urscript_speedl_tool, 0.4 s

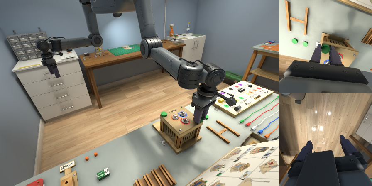R -654 392 913, 0 100 0, -76 0 65, 94. L 243 425 433, 0 100 0, -83 0 -56, 29. Base. Camera 565, -3 54 84, 100 5 0

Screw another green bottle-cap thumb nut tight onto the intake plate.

speedl(in_tool([0.000, 0.000, 0.000, 0.00, 0.00, 0.00]), a=5) # right
rq_move(0) # right
speedl(in_tool([0.001, 0.001, 0.001, 0.00, 0.00, 2.20]), a=5) # left
rq_move(204) # left
set_base([0.000, 0.000, 0.000])
